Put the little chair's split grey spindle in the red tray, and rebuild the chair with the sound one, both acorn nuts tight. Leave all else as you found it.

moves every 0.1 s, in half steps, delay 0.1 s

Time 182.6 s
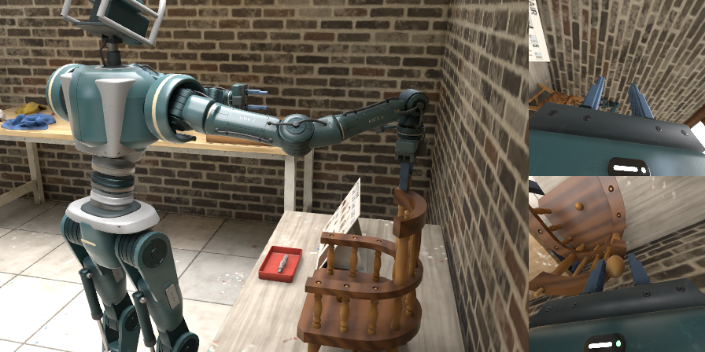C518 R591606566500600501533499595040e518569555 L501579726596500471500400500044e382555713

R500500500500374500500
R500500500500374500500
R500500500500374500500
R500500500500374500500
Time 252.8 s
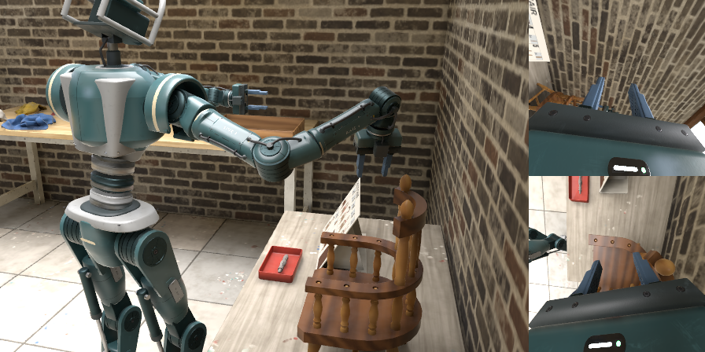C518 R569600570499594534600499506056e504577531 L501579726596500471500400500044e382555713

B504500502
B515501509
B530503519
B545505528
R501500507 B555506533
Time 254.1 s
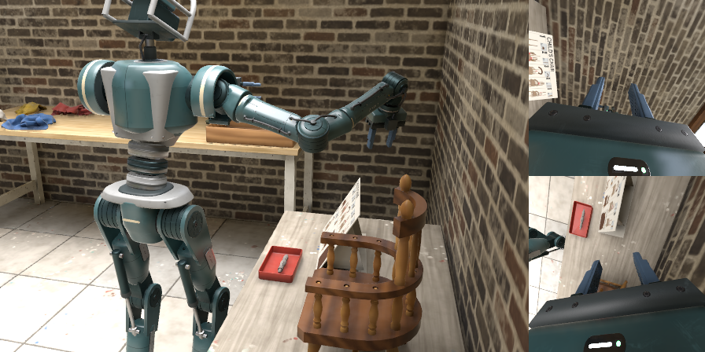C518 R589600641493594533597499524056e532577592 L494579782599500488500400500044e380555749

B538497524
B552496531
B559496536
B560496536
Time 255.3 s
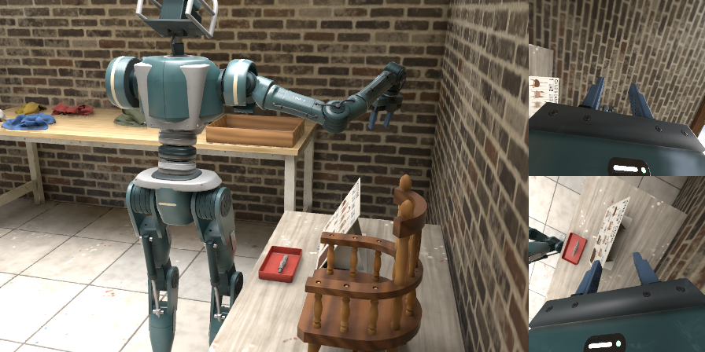C518 R603599708487594532591499540056e555577649 L485578830600500506500400500044e378555778

hold
hold
hold
hold
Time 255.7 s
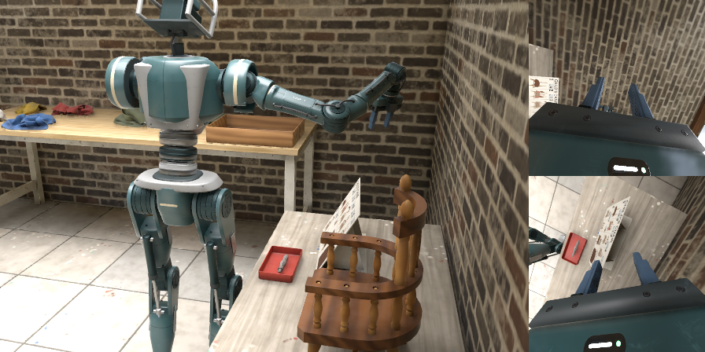C518 R603600708487594532591499540056e555577649 L485579830600500506500400500044e378555778

R500512500506504504500
R498528501513512510500
R496554500521522520500
R494576502526530529500
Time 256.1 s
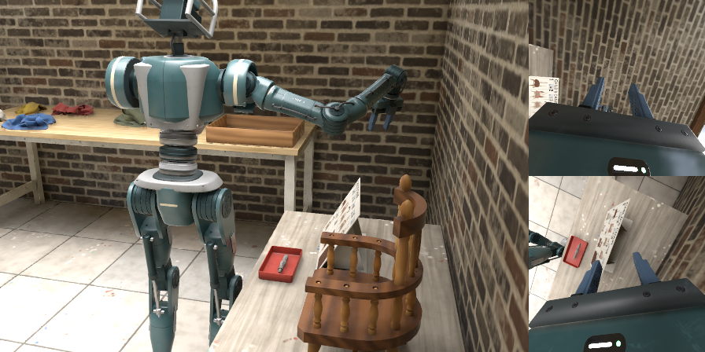C518 R603602708486592536593500537056e554580648 L485579831600500506500400500044e378555778

R491600505526536539500
R487614509522536545500
R483624513510534543500
R482626514500528539500
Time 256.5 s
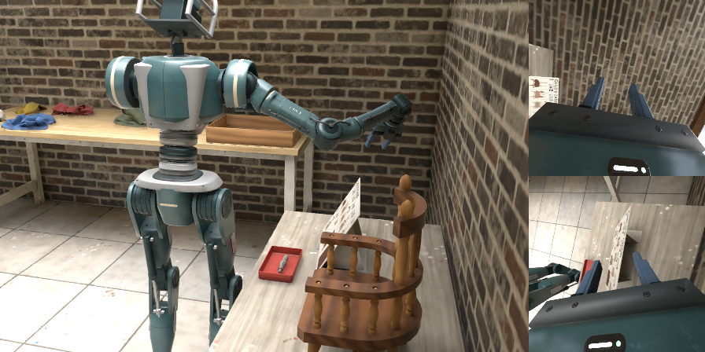C518 R601621709474579556597521516056e548593648 L485579831600500506500400500044e378555778

R479628512485522534500
R476626511475518529500
R477614507467514521500
R480594503466508513500
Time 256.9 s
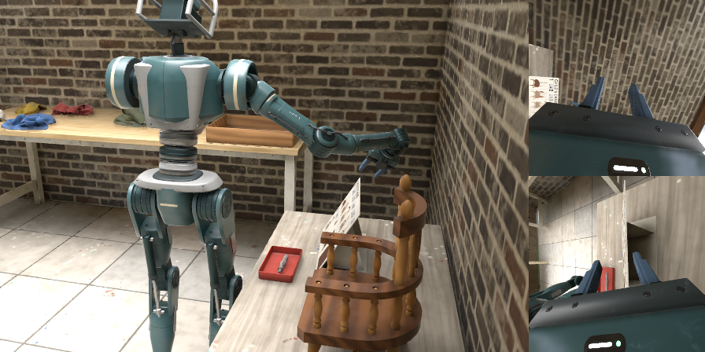C518 R596648712464575555589545497056e546600655 L485579831600500506500400500044e378555778

R485566501472504506500
R489542500482502503500
R496520500
R500506500498500501500
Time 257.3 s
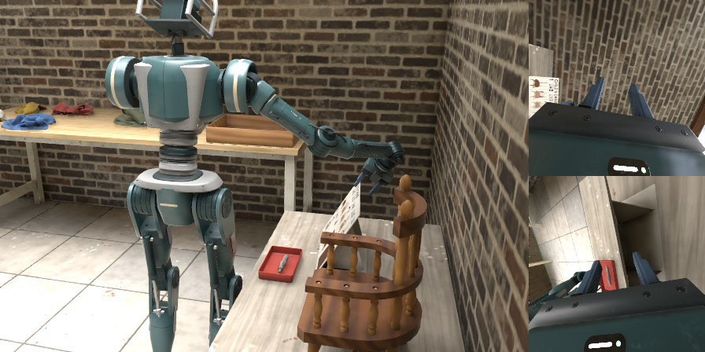C518 R593663713460582542585550484056e547601663 L485579831600500506500400500044e378555778

hold
R500498500
hold
hold
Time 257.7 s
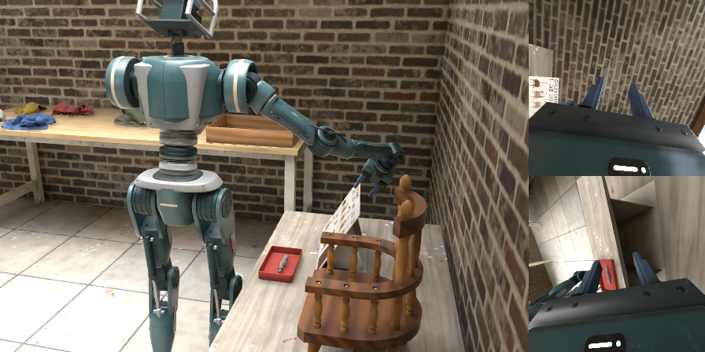C518 R592664713460582541585550484056e547601663 L485579831600500506500400500044e378555778

R497508503
R495520508
R490532513
R487538516
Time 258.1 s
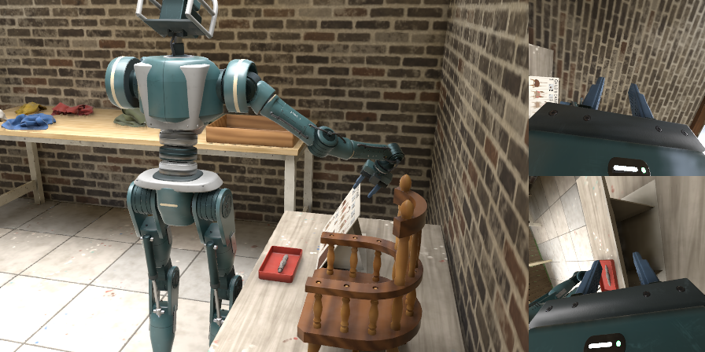C518 R592666713460582541585550484056e547602664 L485579831600500506500400500044e378555778

R484540519
R482538520
R485530517
R489522511
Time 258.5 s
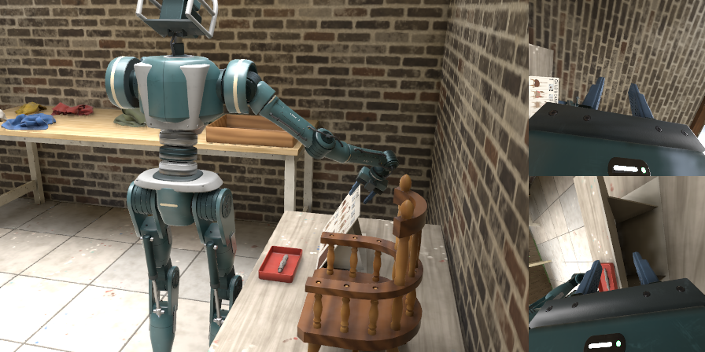C518 R589674717460582541585550484056e545605668 L485579831600500506500400500044e378555778

R495512504
hold
hold
R501500502500500500460
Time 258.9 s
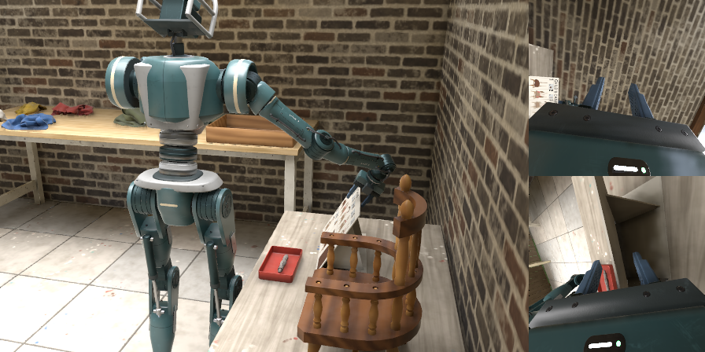C518 R587677718460582541585550484056e544606669 L485579831600500506500400500044e378555778

R501500502500500500460
R500500500500500500460
R500500500500500500460
R500498500500500500466
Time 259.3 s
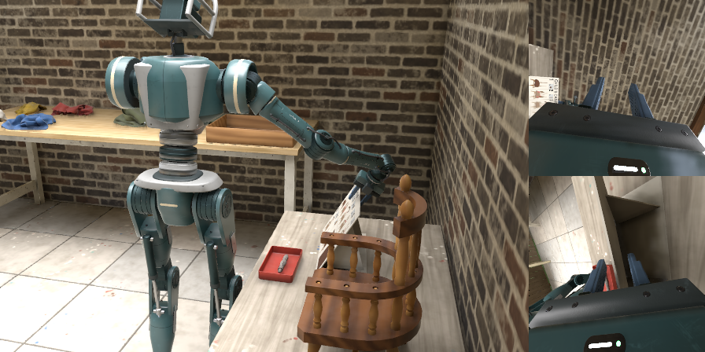C518 R587677719460582541585550484034e544606670 L485579831600500506500400500044e378555778

hold
hold
hold
hold
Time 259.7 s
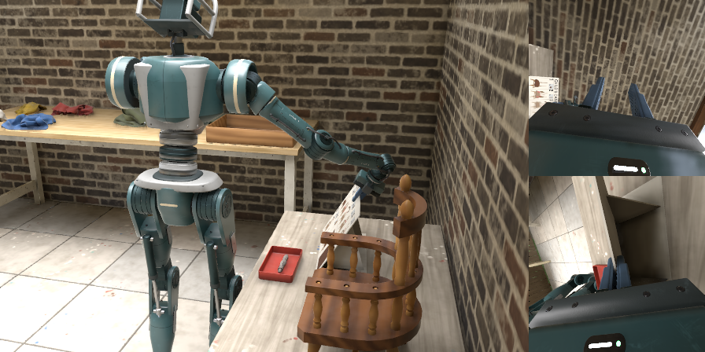C518 R587677719460582541585550484003e544606669 L485579831600500506500400500044e378555778

R500498496
R498496488
R491496471
R485498456e490502446
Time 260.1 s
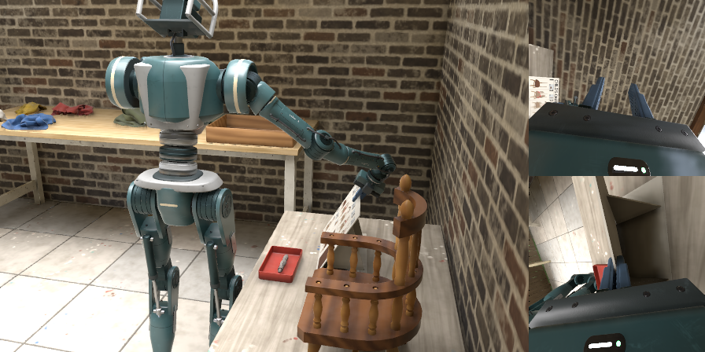C518 R587677718460582541585550483003e544606668 L485579831600500506500400500044e378555778

R482498443501500502500
R482498436
R479500433
R479498433
